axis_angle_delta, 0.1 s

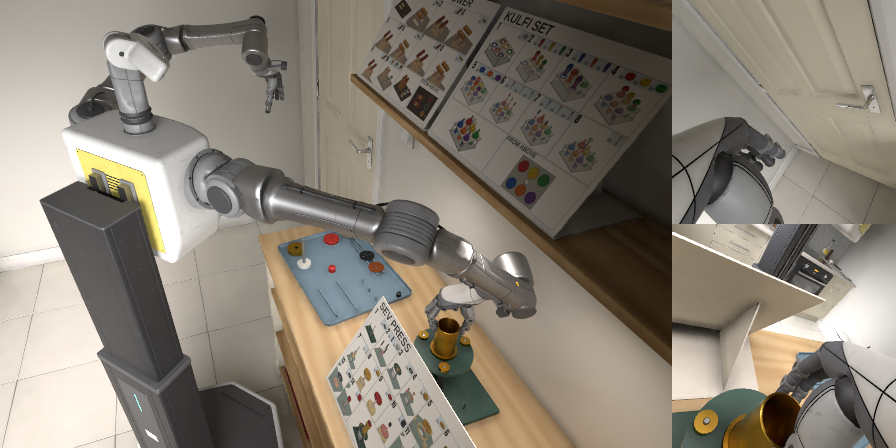R 272 -707 187, -1 0 -100, -18 98 0, 48, tips 13 18 134, 26 82 135, 7 82 135, -11 45 62. L 661 82 488, 0 0 -100, -94 -35 0, 104, tips 9 10 133, 25 -112 135, 6 -113 135, -11 -113 131. Base. Camera -555 -843 1083, 70 40 -59, 49 -87 1

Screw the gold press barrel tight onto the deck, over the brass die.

right position: 0.0 0.0 0.0; rotation: 0.01 -0.02 -1.00 29.0; gripper: 3.3; thumb: 0.2 2.7 -0.6; index: -0.2 -1.3 -0.2; middle: 0.0 -1.4 -0.4; ring: 0.0 0.2 -0.1
left position: 0.0 0.0 0.0
base: 0.0 0.0 0.0
